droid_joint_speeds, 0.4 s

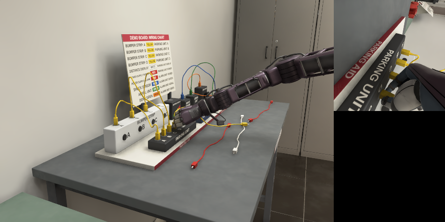R joints 54 66 -78 71 9 -9 6, 600 -480 62, 58 -63 -51, 71 70 -5, 0, tips 11 33 103, 13 52 106, 6 37 53, -8 37 47, -18 35 43. Torso joints 672. Base. Camera 703 549 396, -6 -96 -26, -100 7 -1

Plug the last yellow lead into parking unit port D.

[0.04, 0.03, 0.00, 0.09, 0.01, -0.06, -0.01, 1.00, -0.012, -0.071, 0.044, -0.018, 0.081, 0.054, 0.000, 0.000, 0.000, 0.000, 0.000, 0.000, 0.000, 0.000, 0.000, 0.000, 0.000, 0.000, 0.000]
